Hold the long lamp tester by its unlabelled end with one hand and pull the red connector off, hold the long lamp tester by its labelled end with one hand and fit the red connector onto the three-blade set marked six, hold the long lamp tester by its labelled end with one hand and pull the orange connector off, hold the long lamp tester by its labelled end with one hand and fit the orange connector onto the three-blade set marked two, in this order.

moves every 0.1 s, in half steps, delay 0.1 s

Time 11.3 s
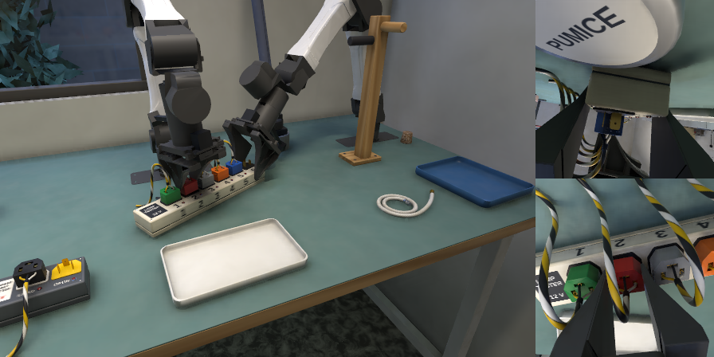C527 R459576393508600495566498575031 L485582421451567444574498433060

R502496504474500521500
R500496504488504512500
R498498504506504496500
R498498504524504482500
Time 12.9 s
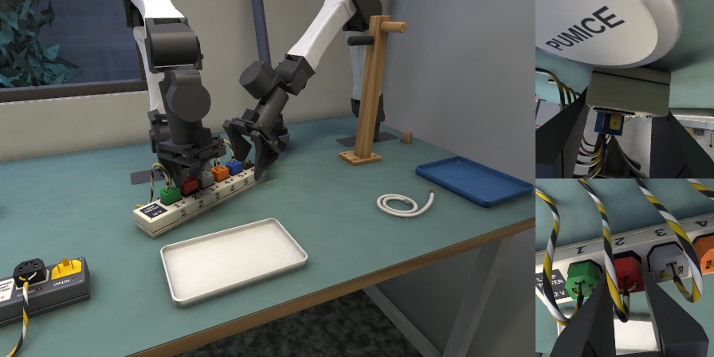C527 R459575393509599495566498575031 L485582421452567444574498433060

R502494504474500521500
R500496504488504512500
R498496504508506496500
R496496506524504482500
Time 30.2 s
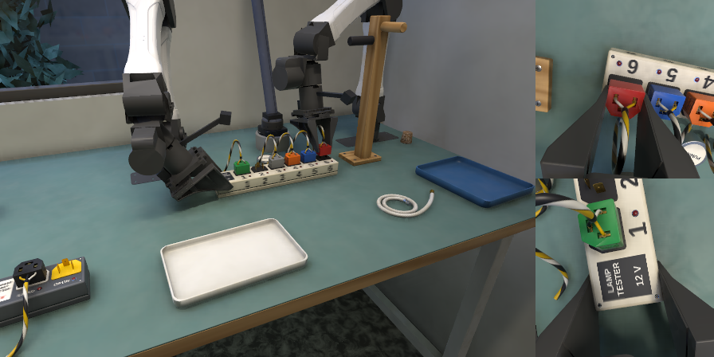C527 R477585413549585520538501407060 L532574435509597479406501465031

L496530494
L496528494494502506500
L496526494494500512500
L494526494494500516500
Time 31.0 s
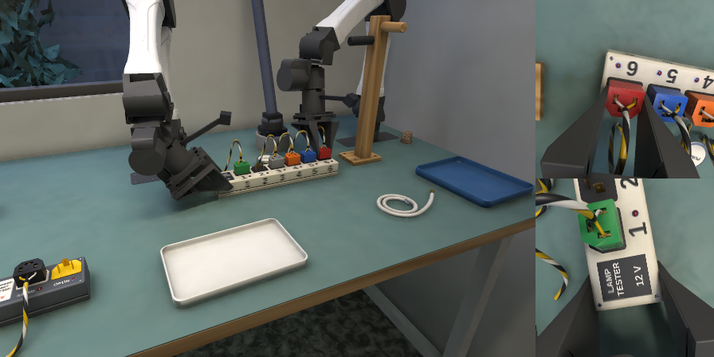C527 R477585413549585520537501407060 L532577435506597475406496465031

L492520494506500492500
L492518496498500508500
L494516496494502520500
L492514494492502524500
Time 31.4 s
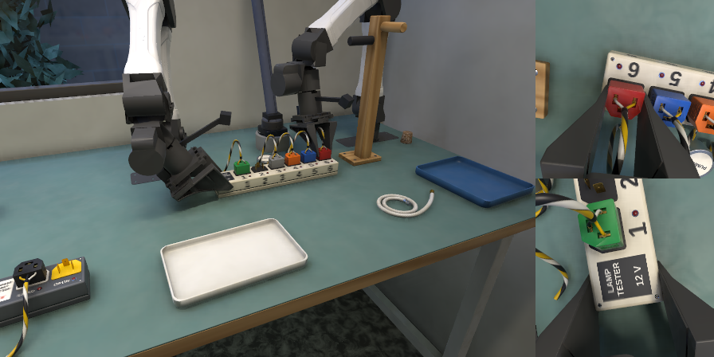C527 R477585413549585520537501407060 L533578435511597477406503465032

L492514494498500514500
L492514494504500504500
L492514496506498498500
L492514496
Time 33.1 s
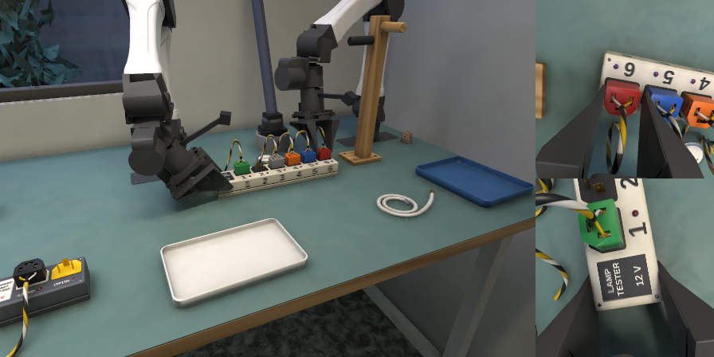C527 R477585413549585520537501407060 L532574434505597475406496465037

L474420477502504490500
L451440471504504484500
L433470465506502484500
L421502468
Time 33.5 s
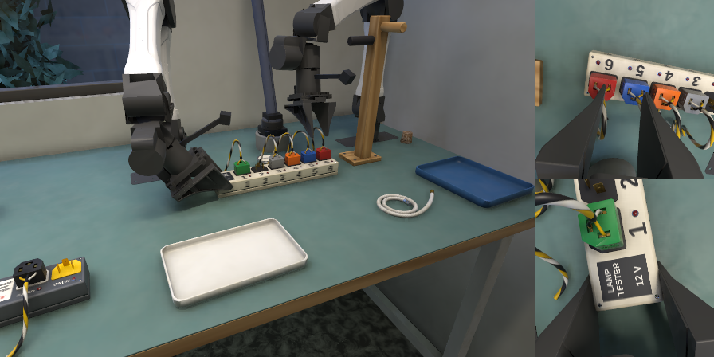C527 R477585413549585520537500407060 L527562431504596473406495466036

L424532478502498494500
L444550493
L462556501498496500500
L476546500
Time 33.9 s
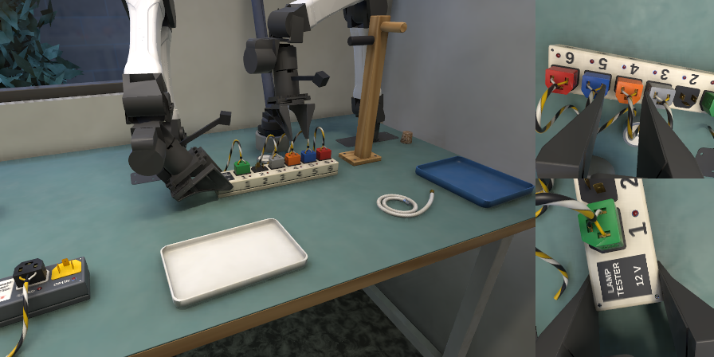C527 R477585413549585520537501407060 L515564427508597476405500468036

L486534498
L492520496
L496510498498498504500
hold
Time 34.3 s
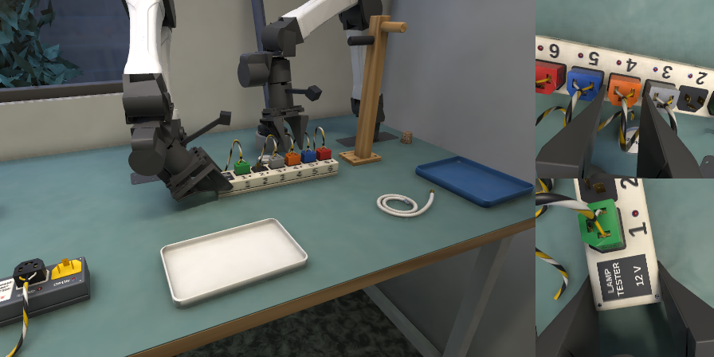C527 R477585413549585520537500407060 L512570428509597476406500467036

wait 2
L498502500500500500500
L498506502
L498512502
L498518500
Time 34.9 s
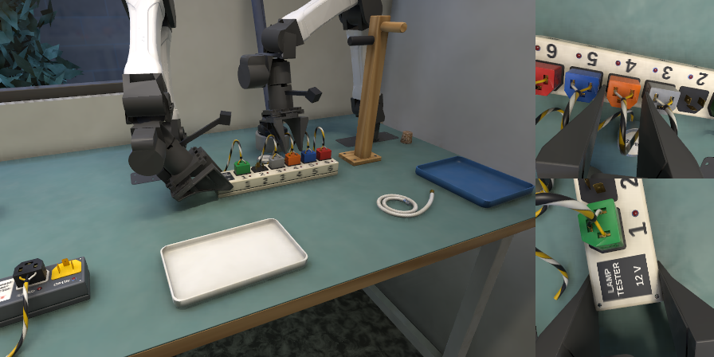C527 R477585413549585520537500407060 L512571428508597475406500467036

L496524498
L494526496498498504500
L494526496
L492522494
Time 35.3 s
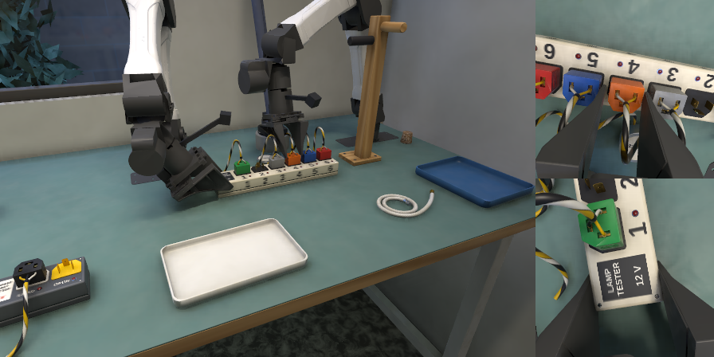C527 R477585413549585520537500407060 L513574428509597476406500467036

L492516494
hold
L494506496498500504500
L496504498498500502463
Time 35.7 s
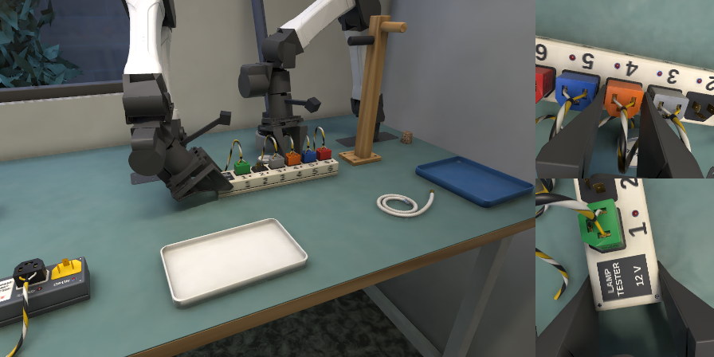C527 R477585413549585520537500407060 L512576427508597475406499467036

hold
hold
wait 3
R498514494496500504500 L498498498494500514500
R502508498500500502500 L500494498492500520500
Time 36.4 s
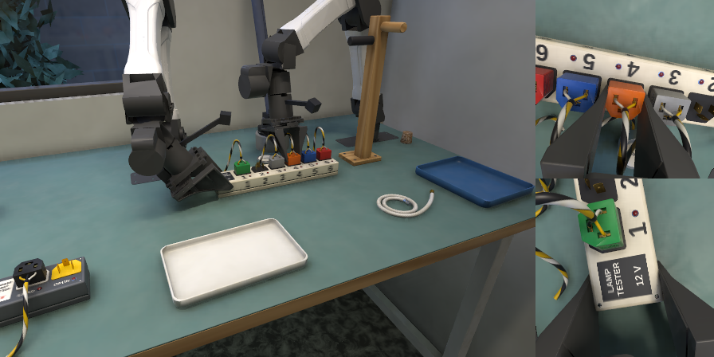C527 R477585413549585520537500407060 L512577428508597475406499467031

R502508498500500500500 L500494500496500510500
L498494500506500490500
L496496498513500474500
L496496498515500466500
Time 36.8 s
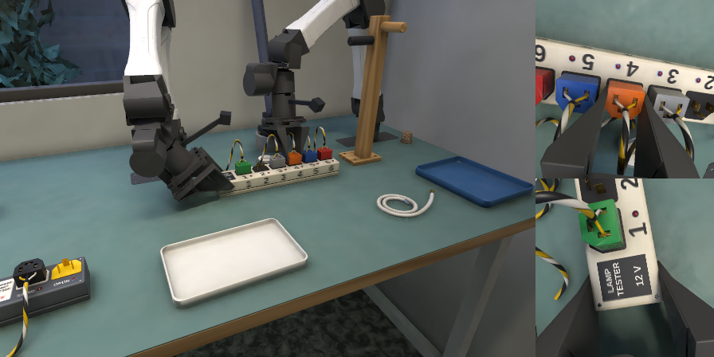C527 R478584413551584521538500407060 L513576428504596473406495467031

L498494498504500484500
L500492498494500508500
R496512500 L500492496485500528500
L498492496483500536500
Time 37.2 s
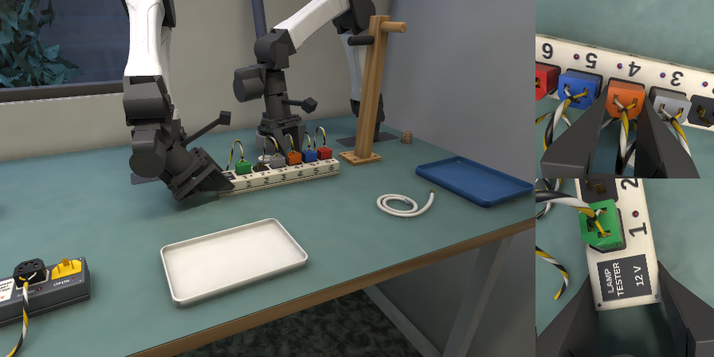C527 R478584413551583521538500407060 L513576428515597479406507466031

L492492494490500520500
L488494494500502496500
L490496494508502476500
L494496494511502468500
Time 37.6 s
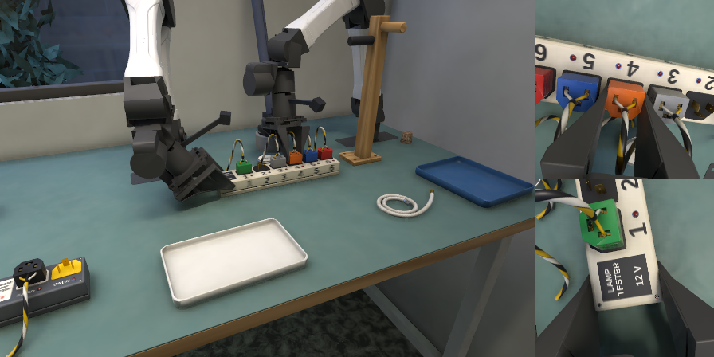C527 R478584413552583521538500407060 L513576428505597475406496466031

L496494494502502484500
L496492492492502508500
L496490494483502528500
L494488494481502536500
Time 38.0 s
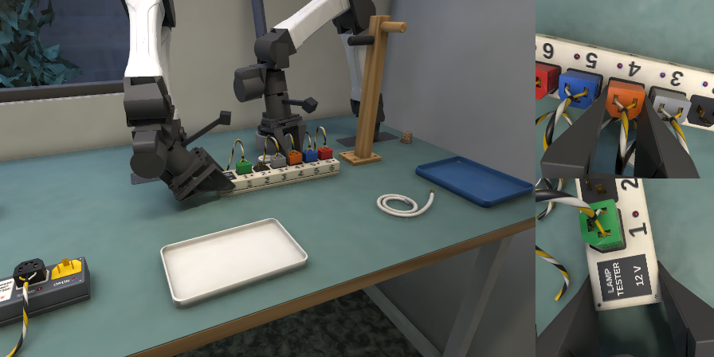C527 R478584413552583521538500407060 L513576428516597480406508466031

L490490494488502520500
L488494494500500498500
L490496494508500476500
L494496494511500468500
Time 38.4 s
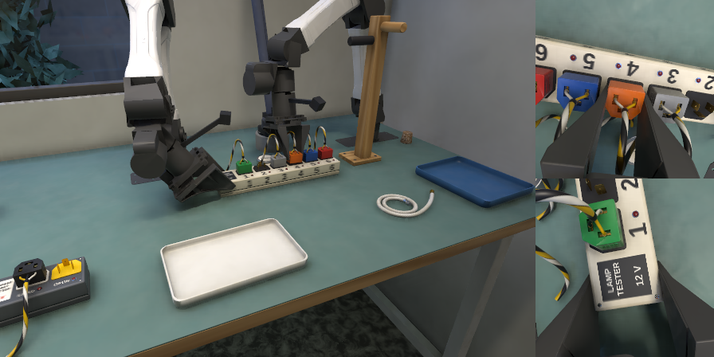C527 R478584413552583521538500407060 L513576428505597475406496466031

L496494494502502486500
L496492494492502510500
L496492492483502530500
L494492492481502536500
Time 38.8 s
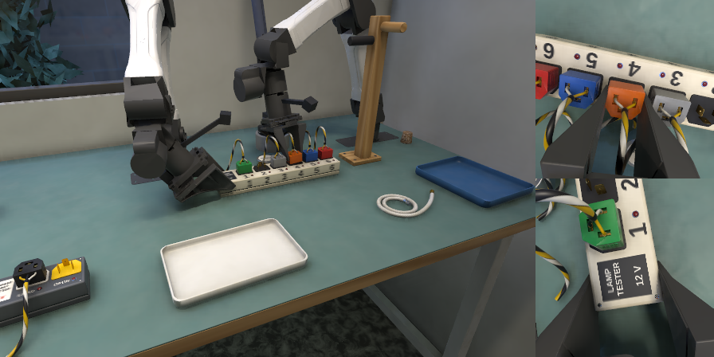C527 R478584413552583521538500407060 L513576429516597480406508466031

L488492492490502520500
L486494492500502498500
L488496494508502476500
L492496492511502468500
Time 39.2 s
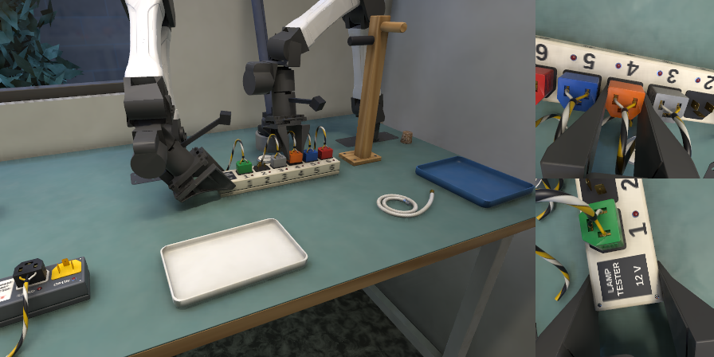C527 R478584413552583521538500407060 L513575428505597475406496466031

L492494492502502486500
L494492492492502510500
L494492492483502530500
L492490492481502538500
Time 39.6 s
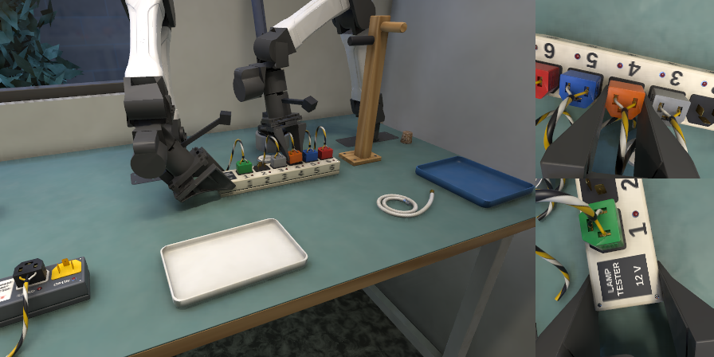C527 R478584413552583521538500407060 L513576429516597480406509466031

L488492492490502522500
L486492494500502498500
L488494494508502476500
L490494494511502468500
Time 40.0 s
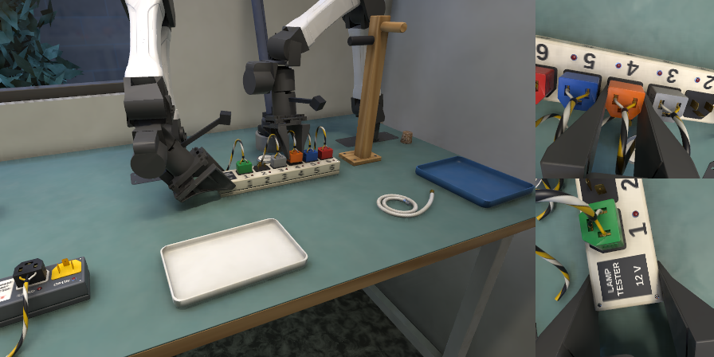C527 R478584413552583521538500407060 L513575428505597475406496466031

L492492494502502486500
L494490494492502510500
L494488494483502530500
L492486492481502538500
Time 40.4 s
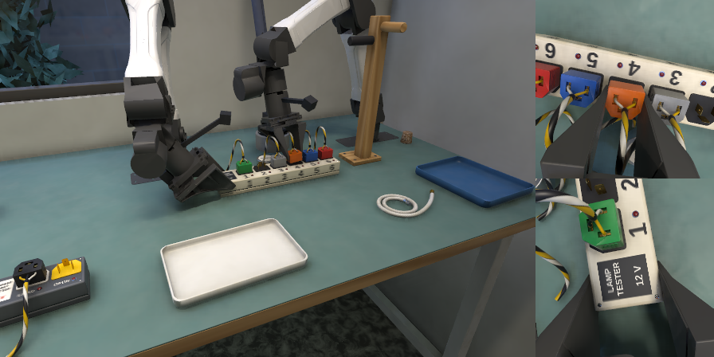C527 R478584413552583521538500407060 L513575429516597480406509466031

L490488492488500522500
L488490492498502498500
L488492492506502476500
L490492492511500466500
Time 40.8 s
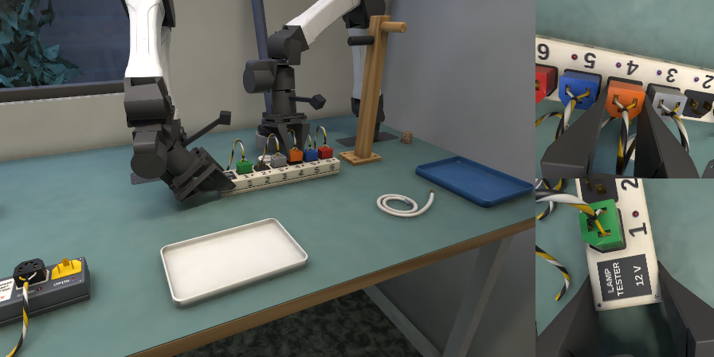C527 R478584413552583521538500407060 L513574429505597475406496466031

L492490492507502472500
hold
hold
L494494492496502500500
